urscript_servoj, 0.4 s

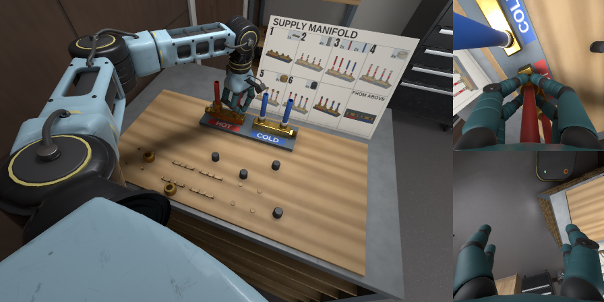R joints 150 54 -130 92 -58 102 119, 447 -320 360, 0 0 -100, 0 100 0, 112, tips 19 -66 131, 19 66 131, -19 66 131, -19 -66 131. L joints 80 63 -83 83 -94 86 -165, 516 392 93, 0 0 -100, -100 8 0, 1, tips 19 10 130, 19 -8 131, -19 -9 130, -19 11 130. Torso joints 730. Base. Head 44 53. Camera 108 52 562, 43 42 -80, 69 -72 0
servoj([2.6211, 0.9373, -2.2635, 1.6027, -1.0116, 1.7760, 2.0844]) # right
rq_move(0) # right
set_thumb([0.019, -0.066, 0.131]) # right
set_index([0.019, 0.066, 0.131]) # right
set_middle([-0.019, 0.066, 0.131]) # right
set_ring([-0.019, -0.066, 0.131]) # right
servoj([1.3888, 1.1016, -1.4563, 1.4445, -1.6438, 1.5086, -2.8833]) # left
rq_move(252) # left
set_thumb([0.019, 0.010, 0.130]) # left
set_index([0.019, -0.008, 0.131]) # left
set_middle([-0.019, -0.009, 0.130]) # left
set_ring([-0.019, 0.011, 0.130]) # left
set_torso([0.730])
set_base([0.000, 0.000, 0.0000])
set_head([0.7631, 0.9217])

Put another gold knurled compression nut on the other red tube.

servoj([1.3882, 1.1006, -1.4572, 1.4430, -1.6469, 1.5158, -2.8093]) # left
rq_move(225) # left
set_thumb([0.019, 0.016, 0.130]) # left
set_index([0.019, -0.016, 0.131]) # left
set_middle([-0.019, -0.016, 0.130]) # left
set_ring([-0.019, 0.017, 0.131]) # left
set_base([0.000, 0.000, -0.0003])
